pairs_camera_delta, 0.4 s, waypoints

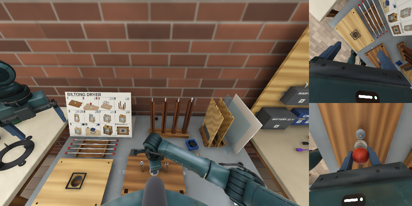R -3 313 605, 1 77 64, -20 -62 76, 44. L -388 83 430, 0 76 65, 77 -41 48, 110. Base. Head 0 40. Camera 712, 0 -77 -64

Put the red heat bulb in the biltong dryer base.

R: position x=+1 y=+1 z=+0 rotation rx=-0.5 ry=-29.1 rz=-24.3 grip=+15 | L: position x=+0 y=+0 z=-1 rotation rx=+0.0 ry=+0.2 rz=+0.1 | base forward=+0 left=+0 turn_left=+0.0 | head pan=+0.1 tilt=+0.0
